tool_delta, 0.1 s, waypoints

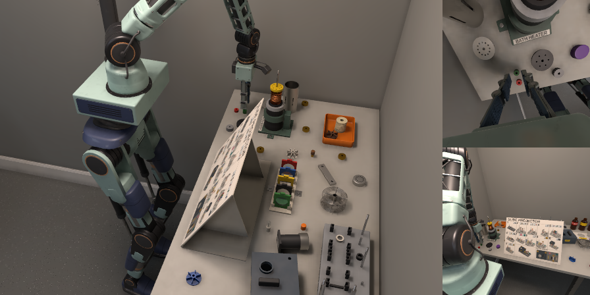R 88 1053 1453, 0 100 1, -25 1 -97, 30. Base. Camera 1109, 0 66 75, 100 0 0

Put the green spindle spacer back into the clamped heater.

R500500514 B500500500
